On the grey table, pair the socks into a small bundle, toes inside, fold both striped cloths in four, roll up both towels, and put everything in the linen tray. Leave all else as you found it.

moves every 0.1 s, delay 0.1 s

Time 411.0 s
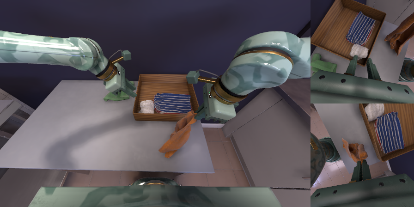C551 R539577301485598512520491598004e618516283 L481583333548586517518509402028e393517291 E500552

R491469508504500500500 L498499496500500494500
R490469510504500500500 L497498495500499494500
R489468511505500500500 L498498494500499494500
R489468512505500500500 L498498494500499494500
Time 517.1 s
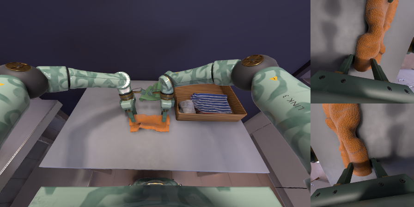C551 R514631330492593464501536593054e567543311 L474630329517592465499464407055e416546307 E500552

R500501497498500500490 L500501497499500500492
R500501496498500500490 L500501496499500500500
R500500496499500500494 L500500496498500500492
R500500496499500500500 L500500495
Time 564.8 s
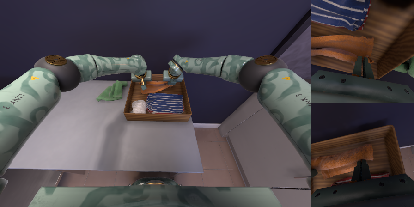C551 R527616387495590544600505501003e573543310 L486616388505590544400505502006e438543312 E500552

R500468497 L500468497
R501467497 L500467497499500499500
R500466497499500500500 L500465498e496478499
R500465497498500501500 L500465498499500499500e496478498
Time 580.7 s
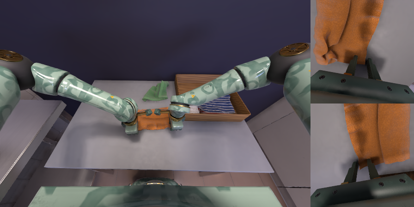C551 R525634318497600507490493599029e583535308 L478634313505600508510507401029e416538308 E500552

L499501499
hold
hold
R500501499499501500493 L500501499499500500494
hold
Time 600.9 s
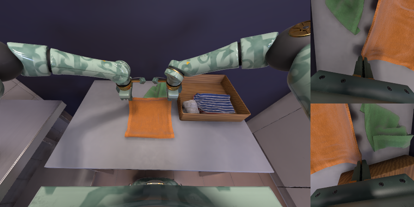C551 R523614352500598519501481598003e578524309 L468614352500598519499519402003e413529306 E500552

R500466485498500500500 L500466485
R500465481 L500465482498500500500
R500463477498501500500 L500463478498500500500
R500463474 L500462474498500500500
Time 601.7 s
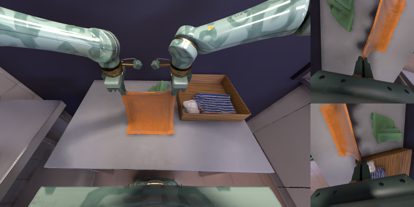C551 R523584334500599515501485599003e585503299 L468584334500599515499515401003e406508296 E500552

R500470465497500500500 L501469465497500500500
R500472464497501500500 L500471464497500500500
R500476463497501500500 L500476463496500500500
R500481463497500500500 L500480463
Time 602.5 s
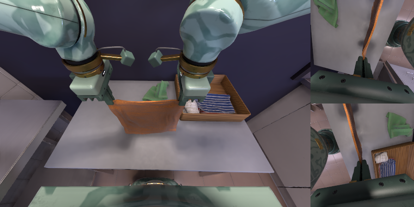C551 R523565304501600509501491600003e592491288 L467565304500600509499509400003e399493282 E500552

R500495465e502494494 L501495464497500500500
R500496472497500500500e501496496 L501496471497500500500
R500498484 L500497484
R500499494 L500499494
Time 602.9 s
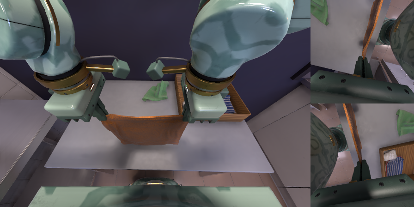C551 R523563289500600505501495600003e592488285 L467563290500600505499505400003e399488276 E500552

hold
hold
hold
hold
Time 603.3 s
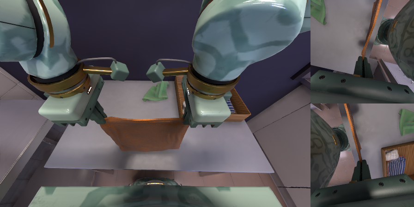C551 R523563288500600504501496600003e592487285 L467563288500600504499504400003e398488275 E500552

R500500500499500500500
hold
hold
L500500500499500500500
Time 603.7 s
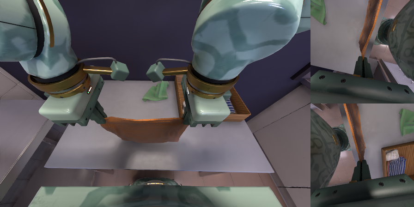C551 R523563288500600503501497600003e593488285 L467563288500600504499504400003e398488276 E500552

hold
hold
L500499499
hold
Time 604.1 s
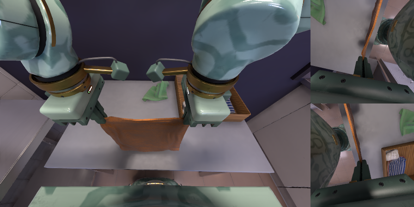C551 R523563288500600503501497600003e593488285 L467563288500600503500503400003e398488276 E500552

hold
hold
hold
hold
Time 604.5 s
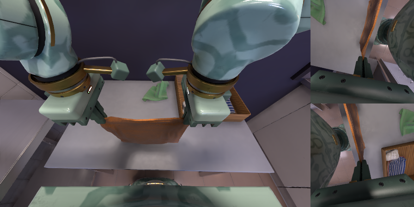C551 R523563288500600503501496600003e593488285 L467563288500600503499503400003e398488276 E500552

hold
hold
hold
hold
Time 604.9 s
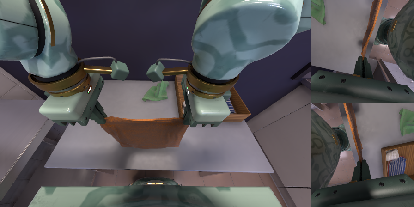C551 R523563288500600504501496600003e593488285 L467563288500600503499503400003e398488276 E500552

hold
hold
hold
hold
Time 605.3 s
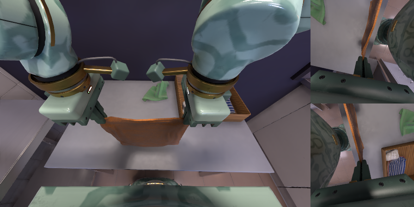C551 R523563288500600503501497600003e593488285 L467563288500600503500503400003e398488276 E500552

hold
hold
hold
hold
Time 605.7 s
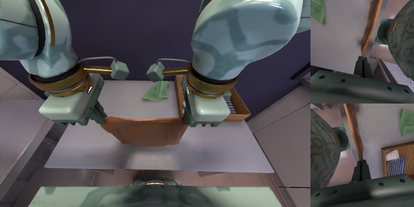C551 R523563288500600503501497600003e593488285 L467563288500600503499503400003e398488276 E500552

hold
hold
hold
hold
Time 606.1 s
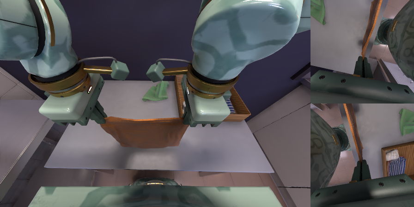C551 R523563288500600503501497600003e593488285 L467563288500600503499503400003e398488276 E500552

hold
hold
hold
hold
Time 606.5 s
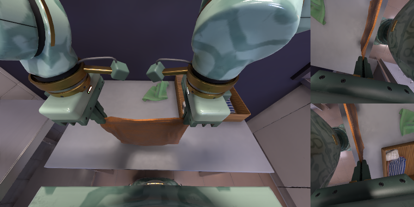C551 R523563288500600503501497600003e593488285 L467563288500600503499503400003e398488276 E500552

hold
hold
hold
hold
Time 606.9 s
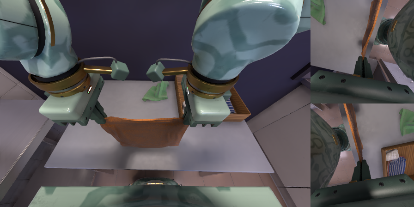C551 R523563288500600503501497600003e593488285 L467563288500600503499503400003e398488276 E500552

R499501490496501500500 L500501491496500500500
R499502482492501500500 L500502482492500500500
R500503480490500500500 L500503480490501500500
R500505484491500500500 L500505484491501500500
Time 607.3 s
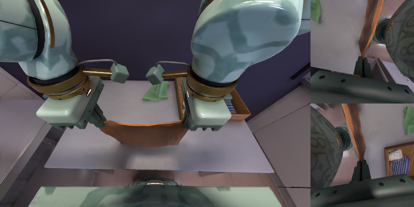C551 R523563284500600498501502600003e592489286 L467563285500600498500498400003e398488276 E500552

R500508494496500500500 L501508494496500500500
R500511505502500500500 L500511505502500500500
R500514514505500500500 L500514514505500500500
R500515518506500500500 L500515518506500500500
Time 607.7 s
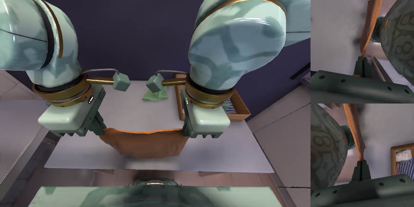C551 R523567282500600493501507600003e592491288 L467567282500600492499492400003e399490278 E500552

R500514521507500500500 L500514521507500500500
R501512521507500500500 L500513521508500500500
R500512522507500501500 L500512522508500500500
R500512524508500500500e495500502 L500512524508500500500
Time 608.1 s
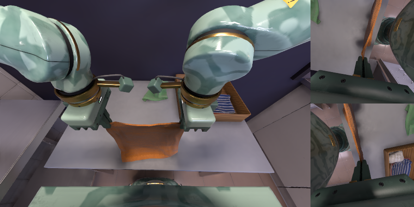C551 R523573290501600502501498600003e591493290 L467573290500600502499502400003e400493282 E500552

R500514528509500499500e491499503 L500514528508500500500
R500516531510500498500 L499517531509500500500
R500519532510500498500 L499519532510500500500e505508511
R501520532510500498500 L500520532511500500500e505510512
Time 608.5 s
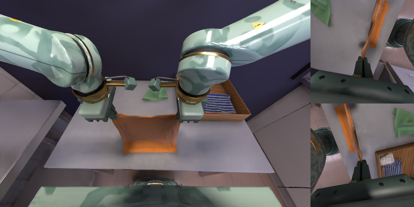C551 R523579302502599513501487599003e587493292 L467579302500599513499513401003e401497287 E500552

R501521530510501498500 L500521530510500500500
R500521529509501498500 L500522529509500500500
R500521528509500498500 L500522528509500500500
R500522526509500498500 L500522527509500500500
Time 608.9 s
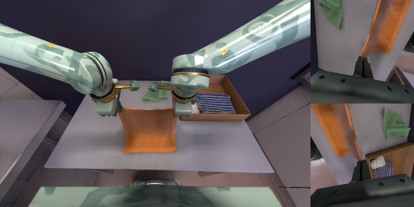C551 R523588315505596526501474597002e582497297 L467588315500597526499526403003e403503292 E500552

R500523526509501498500 L500522526509500500500
R500523526509501497500 L500523526509500500500
R500524527509501497500 L500525527510500500500
R500527528510501498500 L500526528510500499500
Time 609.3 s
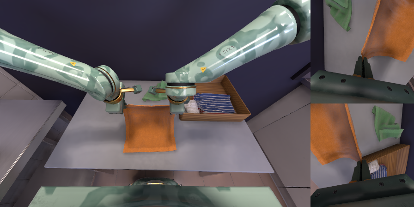C551 R523598327509592537501463593002e575502301 L468598327500593537499537407003e406511298 E500552

R500528529510501499500 L500528528510500499500e498540510
R500529528510501498500 L500529528510500500500e498541509
R500527526510501498500 L499527527511500500500e501534507
R500524524510501498500 L500524525511500500500e504528506
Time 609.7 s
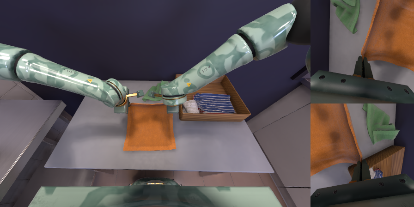C551 R523610339513586549501451587002e568512306 L468610339500587549499549413003e406526302 E500552

R500521521510501498500 L500521522510500500500e505525505
R500519519509501499500 L500518519509500500500e502527502
R500516518509501499500 L500516518508500500500e498531499
R500514516509501499500 L500515516509500500500e500527499
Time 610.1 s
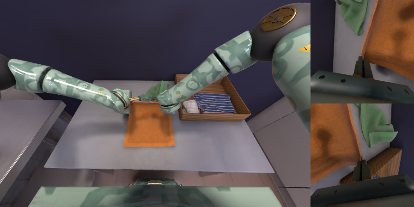C551 R523620348516579560501440580002e561521309 L468620349500580560499560420003e408537304 E500552

R500513513508501499500 L499513514509500500500
R500510511508501499500 L500509511508500500500
R500505506 L500505506505500500500
L500501502
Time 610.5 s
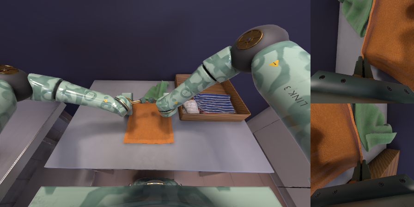C551 R524625355518571568501431572002e557528310 L468626355500572569499569428003e409546304 E500552

R500499500501500500500
L500499499501500500500
hold
hold
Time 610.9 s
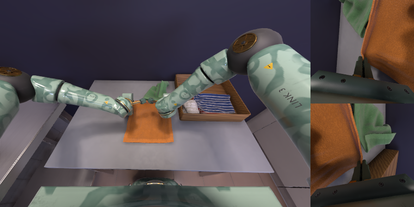C551 R523626355518570569501429571002e556529310 L468626356500571570499570429003e409547304 E500552

R501502498502500500500 L499502498501500500500
R502504496 L498504497502500500500
R501506495503500500500 L498506496503500500500
R501506495 L498506495503500500500
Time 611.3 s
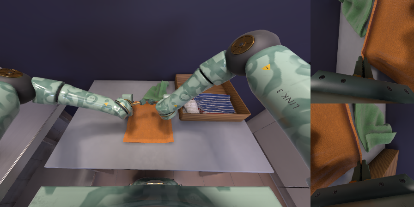C551 R524627355518569570501428570002e556530310 L468627355500570571499571430003e408548304 E500552

R501506494502500499500 L499505494
R501504494 L500505494
R501504494 L500504495
R500503495 L500504494
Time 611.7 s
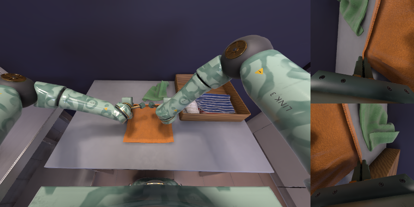C551 R524629352518567572500427568002e554532310 L467629353501568573499573432003e408551303 E500552

R500503495 L499503494
R500502495 L499502495
R501501497 L500501497
hold
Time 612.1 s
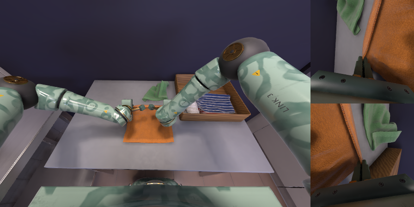C551 R524631350518567572500427568002e553533310 L467631351501568573499573432003e408553303 E500552

hold
hold
R500500497500500500500 L500499498
R500500495499500500500 L500499496499500500500
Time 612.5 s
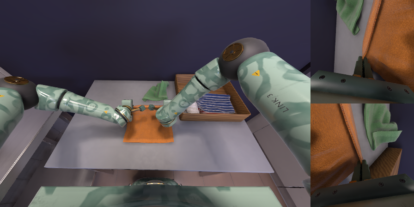C551 R524631350518567572500427568002e553533310 L467631350501568573499573432003e408553303 E500552

R500499494 L499500494
R501499495499500500510 L499500495499500500510
R501499496499500500506 L500500496499500500506
R500499497499500500506 L500499497499500500511
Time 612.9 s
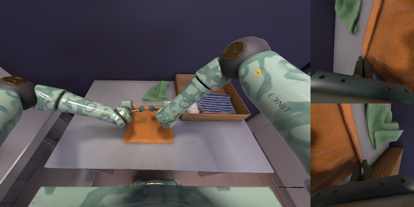C551 R524631348518568571501428569012e553533311 L467631349501569572499572431012e407553303 E500552

R500500497498500500500 L500500496498500500500
R500500496 L500500496
R500499495498500500500 L500499495498500500500
R499498493497500500500 L500499492497499500500
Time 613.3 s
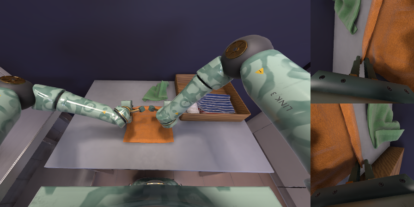C551 R524631347518570569501429571014e554532310 L467631347501571571499571429013e407552302 E500552

R500497490497500500500 L500498490496499500500e501494502
R500497488497500500503 L500497489497500500500
R500496489497500500503 L500496490497500500500
R500494491496500500506 L500494491496500500509
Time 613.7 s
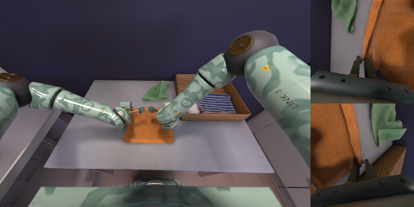C551 R524629342518573566501433574017e555530310 L467630343500574567500567426014e406550302 E500552

R499491493493500501500 L502490493493501499500
R497487495489499502507 L504486495489502498507
R495484497487498503500 L505484497487502497500
R493484498486498503503 L506485498486502497503
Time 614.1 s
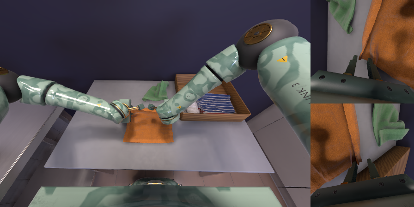C551 R523625340516581557501442581030e559526310 L468625340503582558499558418030e404545302 E500552

R492489500485498504500 L507489500485502497500
R491494503485499504503e518502500 L508494503484501496503
R490497507484499504500e518510501 L509497507484501495500
R489498509483499504503e514516502 L509497509484501494503
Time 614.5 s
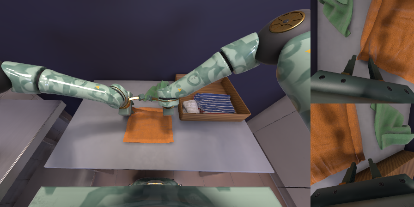C551 R520621341510592539502461592036e567522309 L471621341509592538500538408036e405537303 E500552

R489498510483499504500 L509497509483501494500
R489499509484499504503 L509498509483502495503
R490498509484498505500 L508498509484502495500
R492498507485498504500 L507499507485501495500
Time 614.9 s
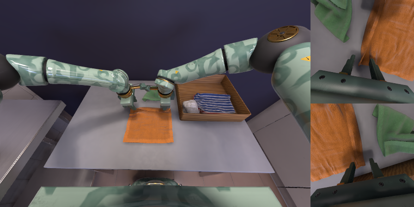C551 R515620345504599515502485599042e570528310 L475620345517597515500515401042e408535304 E500552

R495499503490499503500 L504499503490501496500
L502499500
hold
hold
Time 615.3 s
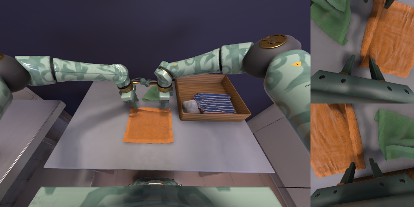C551 R513620346500600503501497600042e568532311 L476620347521598503499503400042e411538306 E500552

L494502499500500503496e501496500
L488506499500500505492e503494501
R500499500 L484508499500499506500e501497500
L483509498500499507496
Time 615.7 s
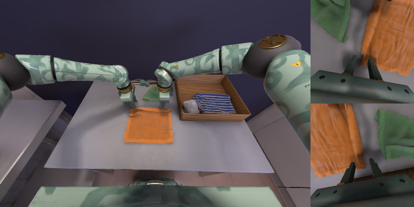C551 R513620346500600503501497600042e568532311 L473622347516599503499503400034e411537306 E500552

L485509498500500507500
L489510499500500506500
L494513499500500504500
L498514498
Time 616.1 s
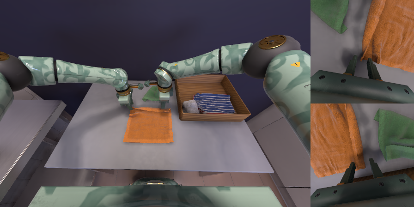C551 R513620347500600503501497600042e568532311 L468627347508600503499503400030e412538306 E500552

L500513498
L500510499
L500506499
hold
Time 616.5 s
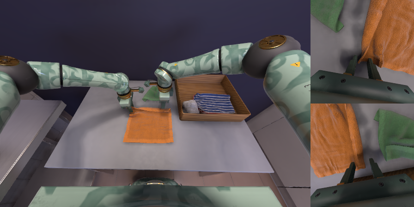C551 R513620347500600503501497600042e568532311 L467632346507600503499503400030e413541307 E500552

hold
L500499500500500500493
hold
hold
hold
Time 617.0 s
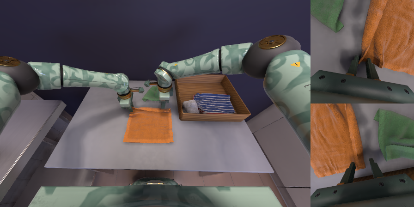C551 R513620347500600503501497600042e568532311 L467632346507600503499503400023e413542307 E500552

L500500499500500500492
hold
L500499499500500500494
L500499500
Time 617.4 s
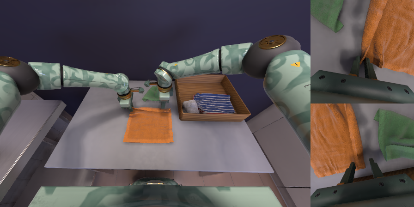C551 R513620347500600503501497600042e568532311 L467632346507600503499503400008e413542307 E500552

hold
hold
L500499499501500500495
hold
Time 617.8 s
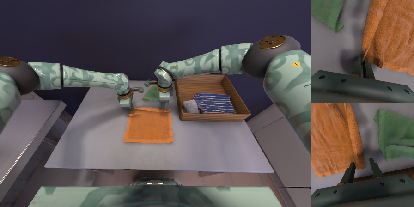C551 R513620347500600503501497600042e568532311 L467632346507600503499503400003e413542307 E500552

L500499500501500500500
L500499503505500500500
L500499506510500500500
L500497510513500500500
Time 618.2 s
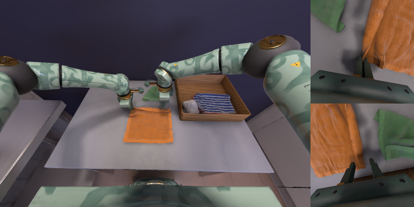C551 R513620347500600503501497600042e568532311 L467632347507599508499508400003e413541306 E500552

L500496513514500500500
L500495514514500500500
L500495514514500500500
L500495512514500500500
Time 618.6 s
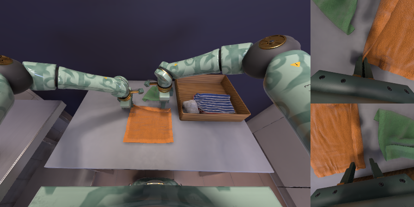C551 R513620347500600503501497600042e568532311 L467630353507596528499528404003e411540306 E500552

L500496508514500500500
L500496502514500500500
L500497498514500500500
L500497495514500500500e492507496
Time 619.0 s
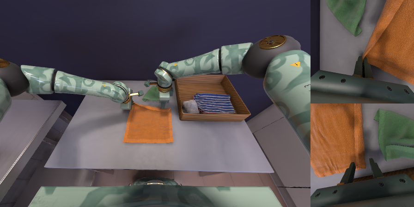C551 R513620347500600503501497600042e568532311 L467629355507589546499546411003e409541305 E500552

L501497494513501500500
L500499492510501500500
L500501489507500500500
L500502487506500500500
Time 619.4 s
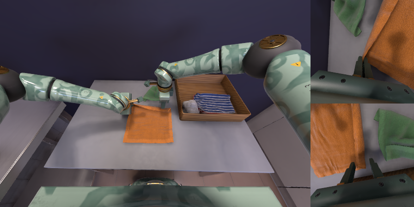C551 R513620347500600503501497600042e568532311 L467628352507580560499560420003e405544303 E500552

L500503485505500500500
L500503486505500500500
L500503488504500500500
L500502494503500500500
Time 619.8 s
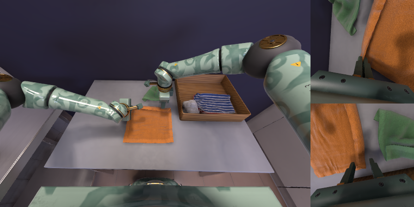C551 R513620347500600503501497600042e568532311 L467630347508575565499566425003e403549301 E500552

hold
hold
hold
L500499499500500500510
L500499498499500500500
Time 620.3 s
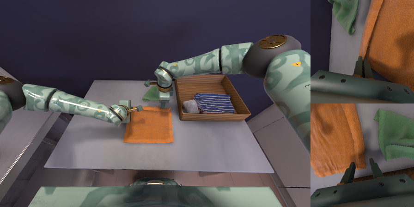C551 R513620347500600503501497600042e568532311 L467630346508574567499567426003e403551300 E500552

L500499497
L500498497499500500500
L500497494498500500500
L500495492497500500500
